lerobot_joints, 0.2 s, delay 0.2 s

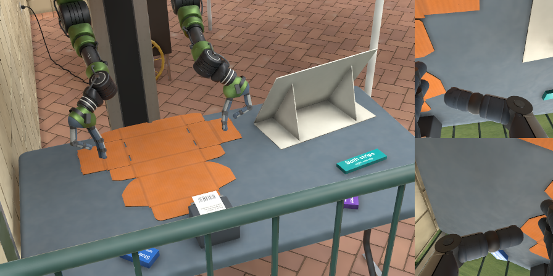R joints -7 27 49 -70 -58 -64, 733 -272 863, 48 -22 -85, -26 89 -38, 30, tips 0 27 116, 12 74 147, -12 74 147. L joints -3 28 51 -55 -66 -66, 710 288 849, 39 12 -91, 7 98 16, 30, tips 0 -27 116, 12 -74 147, -12 -74 147. Torso joints 722. Base. Camera 2211 -247 1876, -80 21 -57, 29 96 -5
{"right_j1.pos": -6.6, "right_j2.pos": 27.2, "right_j3.pos": 48.8, "right_j4.pos": -70.2, "right_j5.pos": -58.1, "right_j6.pos": -64.1, "right_grip.pos": 24, "right_thumb_x.pos": 0.0, "right_thumb_y.pos": 26.7, "right_thumb_z.pos": 115.7, "right_index_x.pos": 11.5, "right_index_y.pos": 73.7, "right_index_z.pos": 146.7, "right_middle_x.pos": -11.5, "right_middle_y.pos": 73.7, "right_middle_z.pos": 146.7, "left_j1.pos": -3.3, "left_j2.pos": 27.8, "left_j3.pos": 50.5, "left_j4.pos": -55.0, "left_j5.pos": -65.7, "left_j6.pos": -65.6, "left_grip.pos": 24, "left_thumb_x.pos": 0.0, "left_thumb_y.pos": -26.8, "left_thumb_z.pos": 115.6, "left_index_x.pos": 11.5, "left_index_y.pos": -74.1, "left_index_z.pos": 146.5, "left_middle_x.pos": -11.5, "left_middle_y.pos": -74.1, "left_middle_z.pos": 146.5, "t1.pos": 721.7, "forward.pos": 0.0, "left.pos": 0.0, "turn_left.pos": 0.0}

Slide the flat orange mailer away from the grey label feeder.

{"right_j1.pos": -6.6, "right_j2.pos": 26.8, "right_j3.pos": 50.1, "right_j4.pos": -69.6, "right_j5.pos": -58.3, "right_j6.pos": -65.2, "right_grip.pos": 24, "right_thumb_x.pos": 0.0, "right_thumb_y.pos": 26.8, "right_thumb_z.pos": 115.5, "right_index_x.pos": 11.5, "right_index_y.pos": 73.6, "right_index_z.pos": 146.8, "right_middle_x.pos": -11.5, "right_middle_y.pos": 73.6, "right_middle_z.pos": 146.8, "left_j1.pos": -3.2, "left_j2.pos": 27.5, "left_j3.pos": 51.8, "left_j4.pos": -54.6, "left_j5.pos": -66.2, "left_j6.pos": -66.4, "left_grip.pos": 24, "left_thumb_x.pos": 0.0, "left_thumb_y.pos": -26.9, "left_thumb_z.pos": 115.9, "left_index_x.pos": 11.5, "left_index_y.pos": -74.1, "left_index_z.pos": 146.5, "left_middle_x.pos": -11.5, "left_middle_y.pos": -74.1, "left_middle_z.pos": 146.5, "t1.pos": 679.0, "forward.pos": 0.0, "left.pos": 0.0, "turn_left.pos": 0.0}
